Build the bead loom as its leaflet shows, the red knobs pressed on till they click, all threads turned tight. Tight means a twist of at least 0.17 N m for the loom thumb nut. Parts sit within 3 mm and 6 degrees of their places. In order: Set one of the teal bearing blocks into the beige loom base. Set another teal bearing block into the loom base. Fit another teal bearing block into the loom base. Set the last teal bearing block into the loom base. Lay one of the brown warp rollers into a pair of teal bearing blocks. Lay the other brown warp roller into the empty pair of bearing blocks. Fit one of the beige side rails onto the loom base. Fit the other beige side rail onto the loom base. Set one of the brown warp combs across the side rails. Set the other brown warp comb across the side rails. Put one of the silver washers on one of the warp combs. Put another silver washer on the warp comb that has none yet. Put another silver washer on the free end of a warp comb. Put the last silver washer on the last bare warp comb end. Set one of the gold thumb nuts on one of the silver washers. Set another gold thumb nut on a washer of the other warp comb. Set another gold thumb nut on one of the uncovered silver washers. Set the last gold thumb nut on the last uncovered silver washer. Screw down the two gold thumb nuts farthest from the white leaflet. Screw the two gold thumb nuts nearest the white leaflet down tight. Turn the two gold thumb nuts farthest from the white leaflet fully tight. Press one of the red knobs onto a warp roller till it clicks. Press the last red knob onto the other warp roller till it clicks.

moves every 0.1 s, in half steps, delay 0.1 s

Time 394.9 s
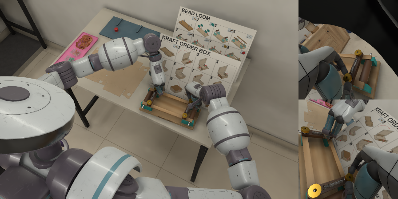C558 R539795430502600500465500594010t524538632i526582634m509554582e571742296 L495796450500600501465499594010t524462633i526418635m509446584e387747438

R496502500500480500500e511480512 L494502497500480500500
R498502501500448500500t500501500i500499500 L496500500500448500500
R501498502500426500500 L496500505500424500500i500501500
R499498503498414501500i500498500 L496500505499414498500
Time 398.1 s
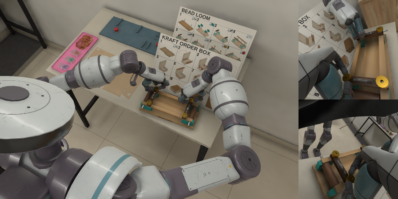C558 R538795431500600502403501476009t525537633i526579634m509554591e566737329 L493796450499600499403499475008t524461632i526420634m509446590e358760428

R502500499497562499500t500508497i501495498m500500496 L501496502504560498500m500500496
R504500498500586500500m500500496 L503496501502584499500t500493498i501506498m500500496
R504500498502594499500m500500496e524508404 L503496501499594498500m500500496
R504498498502596499500i501494498m500500496 L504496500499598498500m500500496
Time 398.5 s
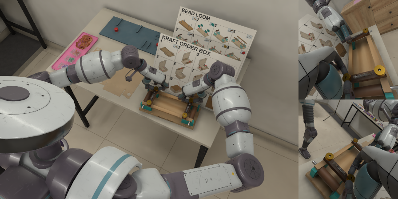C558 R538795431501600500402501518006t524540632i527578634m509554585e568739322 L493796450499600501402499517006t525460632i526420635m509446584e359756431

R504498498503596501500m500500496 L504496498499598498500m500500496
R503500496503594501500 L503498496498594501500t500495498m500499497
R503500496503590501500t501504499i501496499 L505498497499588503500t501497499i501505498m500499499
R504498498503574501500t500501500i500498500m500500501e500512444 L505498497501574502500t500499500i500502500m500500501
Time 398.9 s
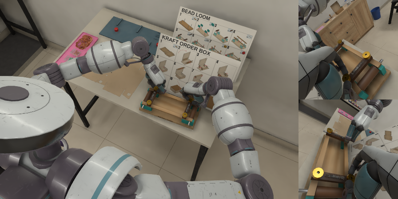C558 R538795430502600499434502575006t524540632i527579634m509554580e572739305 L494796450500600501434499575006t524460633i526420635m509445580e372749438

R504498498503550501500t500499500i499500500m500500502 L503498496500552500500t501500500i500499500m500501502
R502500499502500499500 L499498498499500503500
R502500499502452499500t500499499i500500499 L498498501499450503500t500500499
R503500501502422499500t500499500i500500499 L496500505499420503500t500500499i500498500
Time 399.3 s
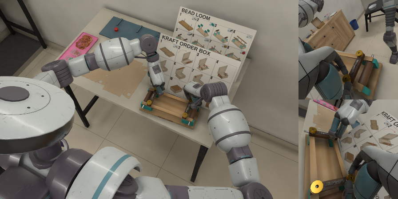C558 R538795430501600499455501589008t524539632i526580635m509554582e572741298 L494796450500600501455499589009t524462634i526419635m509446581e382745440

R501502502500410500500t500499500 L495502503500410500500
R498500501500406500500i501499499 L496500502501406497500
R498498501498406501500 L497500499501406497500
R498500501498404501500 L497500499501404497500e442556451
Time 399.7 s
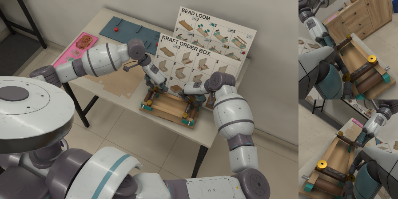C558 R538795430502600501413501549009t524538632i526581634m509554582e570740310 L493796450498600501413498549010t524462633i526417635m509446582e367751436

R497500504497404499500i500499500 L497500499501404497500
R495500503497404499500 L497502499501404497500e478566441
R495496503497420499500 L499496503503420496500t500501500i500501500m500500501
R496498502497454499500 L500500500503454496500
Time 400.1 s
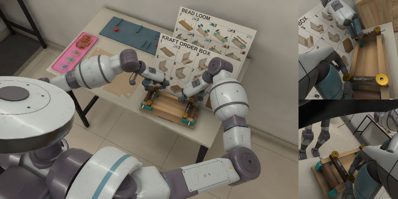C558 R538795430500600502402501478010t525537633i527580634m509554582e566738328 L493796450499600499402498478010t524462633i526417635m509446582e359761427

L500498500i500501500
Rt499502499
hold
R498500501t500500501i500499502m500500511 Lt500499501i500503500m500499511
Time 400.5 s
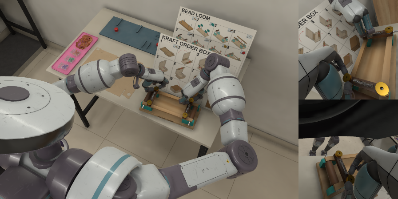C558 R538795431500600501406501466010t524536633i527580634m509554582e564737334 L493796450500600500406500466010t524463633i526418635m509446582e358765423

R500500504500502500500t500501500i499501501m500500510 L500500500500502500500t500499500i500502499m500499510
R501500506500514500500t500504499i500498499m500501505 L500500500500516500500t501496499i501505498m500499504
R502500504500538500500t500507498i500495498m500500497e513502468 L500500500500538500500t500493497i501507497m500500496
R504500500500562500500t501508497i501494497 L500498500500562500500
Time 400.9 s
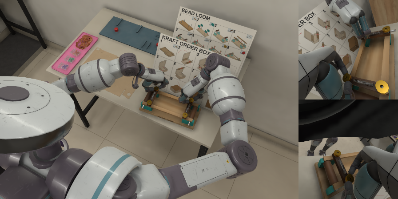C558 R538795431501600501405501470010t524537633i526580634m509554591e564737334 L493796450500600501405500470009t524462633i526420635m509445591e358765423

R505500497500580500500i501495498m500500496 L500498500500580500500t500494498i501508497m500500496
R505500497502592499500t501507498i501494498m500500496 L500498500498590501500m500500496
R503500496502596499500m500500496 L502496499498596501500t501495498m500500496
R504500495503598501500m500500496e523502397 L502496499497598499500m500500496
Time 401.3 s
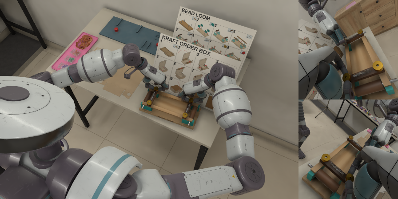C558 R538795431502600499405502530007t524539632i526579634m509554585e568739320 L493796450499600501404499529007t524460632i526420635m509446584e361756431

R503500496503594501500m500500496 L502498499497594499500i501507497m500500496
R503500496504590500500t501505498i501495498 L504498498500588500500t501496498i501506498
R501500497504576500500t500502499i500497499m500500501 L501498497501576502500t500498499i500503499m500500501
R501500497504560500500t500499500i500499500 L501496497499560503500t500499500i500499500
